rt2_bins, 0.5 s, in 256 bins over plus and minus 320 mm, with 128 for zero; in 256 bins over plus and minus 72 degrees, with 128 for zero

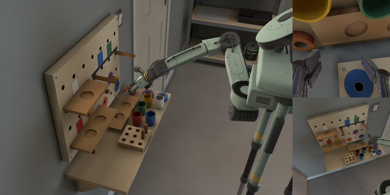R 818 -148 99, 69 0 -73, 11 99 10, 79. Base. Camera 311 1156 1100, 24 -76 -60, -95 -31 2

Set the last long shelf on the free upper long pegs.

0 130 122 116 122 142 137 87 128 128 128
